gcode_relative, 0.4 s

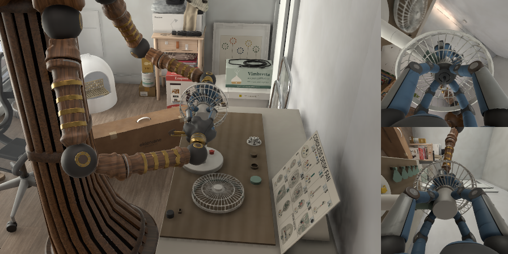R 523 -8 1057, 0 100 0, 70 0 71, 50, tips 0 -33 178, 35 1 178, 0 37 178, -35 1 178. L 524 70 1058, 0 -100 0, 98 0 18, 42, tips 0 31 178, 31 0 179, 0 -31 178, -31 0 178. Base. Camera 623 -1470 1886, -9 85 -52, 99 10 0

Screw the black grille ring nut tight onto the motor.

T1 G91 G1 X0.0 Y0.0 Z0.0 A0.0 B0.0 C0.0 S34.9
T2 G91 G1 X0.3 Y-0.6 Z-0.3 A-0.2 B-44.9 C0.3 S27.6
T2 M100 (ring) -1.1 0.5 -0.3
